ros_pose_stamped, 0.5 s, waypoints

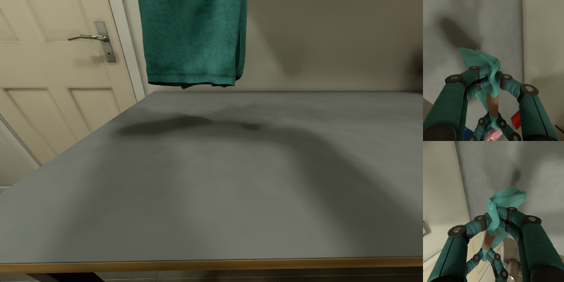R 482 -16 306, 51 -7 -86, -86 -1 -51, 1, tips 0 -8 145, 12 10 145, -12 10 147. L 517 99 302, 48 -17 -86, 81 -30 51, 3, tips 0 8 145, 12 -12 146, -12 -11 146. Base. Head 0 32. Camera 189 0 162, 85 0 -52, 0 -100 0
right_pose: {position: {x: 0.4825, y: -0.0164, z: 0.3059}, orientation: {x: -0.677, y: 0.685, z: -0.214, w: 0.162}}
right_gripper: {position: 0.0012}
right_thumb: {thumb_x: 0.0000, thumb_y: -0.0084, thumb_z: 0.1446}
right_index: {index_x: 0.0115, index_y: 0.0102, index_z: 0.1446}
right_middle: {middle_x: -0.0115, middle_y: 0.0096, middle_z: 0.1467}
left_pose: {position: {x: 0.5168, y: 0.0993, z: 0.3020}, orientation: {x: 0.792, y: 0.550, z: 0.153, w: 0.214}}
left_gripper: {position: 0.0028}
left_thumb: {thumb_x: 0.0000, thumb_y: 0.0084, thumb_z: 0.1451}
left_index: {index_x: 0.0115, index_y: -0.0122, index_z: 0.1458}
left_middle: {middle_x: -0.0115, middle_y: -0.0109, middle_z: 0.1458}
base: {forward: 0.0000, left: 0.0000, turn_left: 0.000}
head: {pan: 0.001, tilt: 0.550}

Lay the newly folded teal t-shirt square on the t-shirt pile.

right_pose: {position: {x: 0.5153, y: -0.0573, z: 0.3103}, orientation: {x: -0.744, y: 0.602, z: -0.213, w: 0.197}}
right_gripper: {position: 0.0000}
right_thumb: {thumb_x: 0.0000, thumb_y: 0.0164, thumb_z: 0.1300}
right_index: {index_x: 0.0115, index_y: -0.0056, index_z: 0.1368}
right_middle: {middle_x: -0.0115, middle_y: -0.0126, middle_z: 0.1352}
left_pose: {position: {x: 0.5231, y: 0.0660, z: 0.3067}, orientation: {x: 0.720, y: 0.633, z: 0.194, w: 0.206}}
left_gripper: {position: 0.0002}
left_thumb: {thumb_x: 0.0000, thumb_y: -0.0173, thumb_z: 0.1288}
left_index: {index_x: 0.0115, index_y: 0.0083, index_z: 0.1368}
left_middle: {middle_x: -0.0115, middle_y: 0.0094, middle_z: 0.1361}
base: {forward: 0.0001, left: -0.0001, turn_left: 0.000}
head: {pan: -0.002, tilt: 0.548}
